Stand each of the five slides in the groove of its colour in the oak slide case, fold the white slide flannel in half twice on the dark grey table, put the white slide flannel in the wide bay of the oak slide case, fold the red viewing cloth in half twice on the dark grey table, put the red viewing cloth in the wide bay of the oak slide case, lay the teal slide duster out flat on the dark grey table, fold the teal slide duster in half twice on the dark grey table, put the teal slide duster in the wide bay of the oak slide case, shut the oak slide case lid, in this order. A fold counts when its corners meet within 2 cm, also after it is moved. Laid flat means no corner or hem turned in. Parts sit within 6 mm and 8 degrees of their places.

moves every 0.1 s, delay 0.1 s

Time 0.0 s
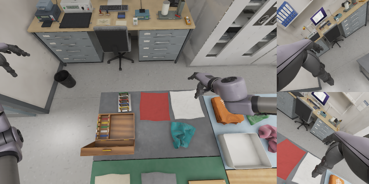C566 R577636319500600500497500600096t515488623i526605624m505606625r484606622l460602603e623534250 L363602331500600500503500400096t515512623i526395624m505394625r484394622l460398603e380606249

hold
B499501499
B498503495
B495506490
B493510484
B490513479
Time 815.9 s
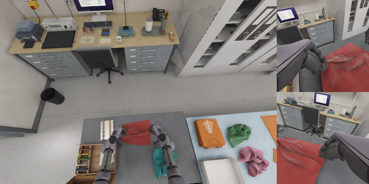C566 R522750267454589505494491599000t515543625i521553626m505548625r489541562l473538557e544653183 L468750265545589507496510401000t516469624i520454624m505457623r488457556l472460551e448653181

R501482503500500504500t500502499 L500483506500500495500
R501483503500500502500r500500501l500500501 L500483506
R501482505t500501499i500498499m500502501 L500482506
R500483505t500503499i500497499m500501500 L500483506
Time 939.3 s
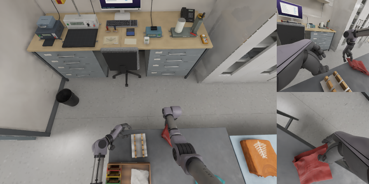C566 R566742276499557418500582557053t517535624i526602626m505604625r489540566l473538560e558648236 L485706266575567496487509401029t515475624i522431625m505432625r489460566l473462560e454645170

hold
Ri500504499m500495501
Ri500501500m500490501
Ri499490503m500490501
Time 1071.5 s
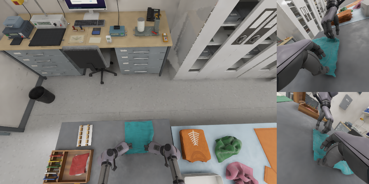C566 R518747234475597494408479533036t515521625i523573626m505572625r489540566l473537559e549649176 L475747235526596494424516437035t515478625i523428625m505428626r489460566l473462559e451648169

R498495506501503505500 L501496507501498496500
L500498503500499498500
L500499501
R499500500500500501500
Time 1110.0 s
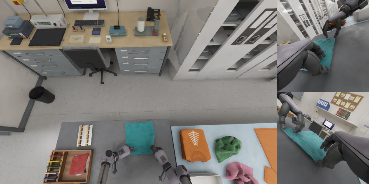C566 R526749233467586539461450577042t513515625i523572626m505572625r489540566l473537559e563646169 L480752228533594494421524443035t515478624i523428625m505428626r489460566l473462559e448649171

R504495505502492499500t503507500
R505494505502491499500t503508500
R505494506501490500500t502507500
R505495506501490500500
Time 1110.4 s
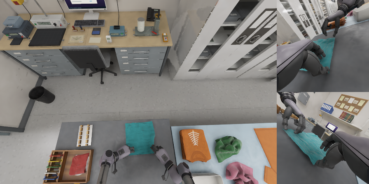C566 R527747234463586536452449571039t514518625i523572626m505572625r489540566l473537559e566645169 L480752228533594494421524443036t515479624i523428625m505428626r489460566l473462559e448649171

R505496507502489499500
R505497507502488499500
R504498508502488499500 Lt499503501
R504500509502487499500
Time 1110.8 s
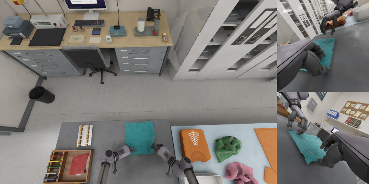C566 R529745237458585532441448561036t515522625i523572626m505572625r489540566l473537559e569646171 L480752228533594494421524443036t515479624i523428625m505428626r489460566l473462559e448649171

R504500510502487500500
R504500510501487500500 Lt499503500
R504501510501487499500
R504501510502488499500
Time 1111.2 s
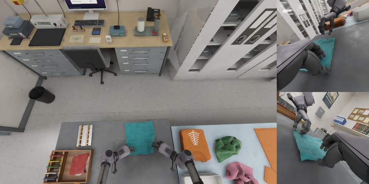C566 R531745240453585526430447547035t515522625i523572626m505572625r489540566l473537559e571648178 L480752228533594494421524443036t515479625i523428625m505428626r489460566l473462559e448649171

R503500511502488499500
R502500511502488499500 L500501500
R502501511502488499500 Lt500502500
R502501510501489500500
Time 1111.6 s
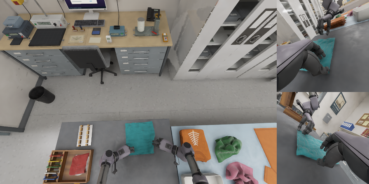C566 R532745245450585520422447532035t515522625i523572626m505572625r489540566l473537559e572651186 L480752228533594494421524443036t515479624i523428625m505428626r489460566l473462559e448649171

R502501511501490500500
R501501510501491499500
R500501508501492499500
R500501507501493500500
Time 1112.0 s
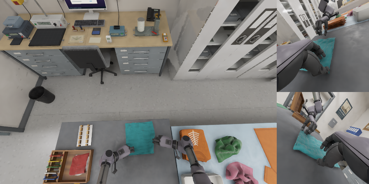C566 R533745249448585513417447518035t515522625i523572626m505572625r489540566l473537559e572653195 L480752228533594494421524443036t515479624i523428625m505428626r489460566l473462559e448649171

R501501504501496500500 Lt499502501
hold
R500500499
hold
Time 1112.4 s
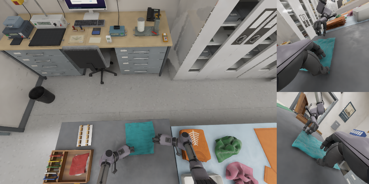C565 R533746251448584511416447512035t515522625i523572626m505572625r489540566l473537559e571653199 L480752228533594494421524443035t515479625i523428625m505428626r489460566l473462559e448649171

Lt499502500
R500500497500503500500
R501500495500506501500
R501500492500508502500
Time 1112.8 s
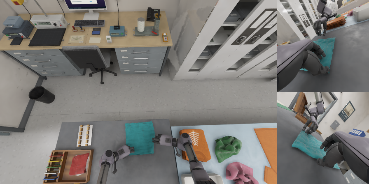C565 R533746250448584513417446514035t515522625i523572626m505572625r489540566l473537559e571653198 L480752228533594494421524443035t515478625i523428625m505428626r489460566l473462559e448649171

R501500494500509502500
R501500492500510501500
R501499492501510501500
R501499490501511502500
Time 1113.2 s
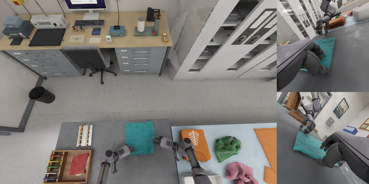C566 R533746247448583520421445526035t515522625i523572626m505572625r489540566l473537559e573652192 L480752228533594494421524443035t515478625i523428625m505428626r489460566l473462559e448649171

R501500490501512503500
R501501490501512502500
R501501490501512502500
R500500490501513503500
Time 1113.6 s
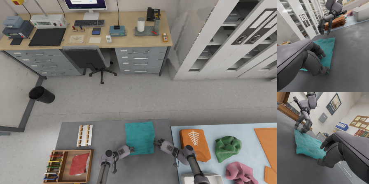C566 R534746244450581530428442538035t515522625i523572626m505572625r489540566l473537559e574650186 L480752228533594494421524443035t515478625i523428625m505428626r489460566l473462559e448649171

R500500489500513503500
R500500489500513502500
R499501489501513502500
R499502489501513502500 Lt500502500
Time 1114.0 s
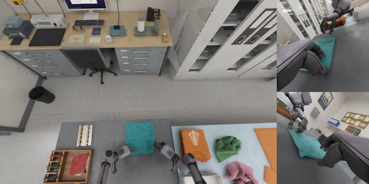C566 R534746239454580539439439551035t515522625i523572626m505572625r489540566l473537559e573648180 L480752228533594494421524443035t515478625i523428625m505428626r489460566l473462559e448649171

R499502490501513502500
R500503490501513503500
R500503491501512503500
R500503492501512502500
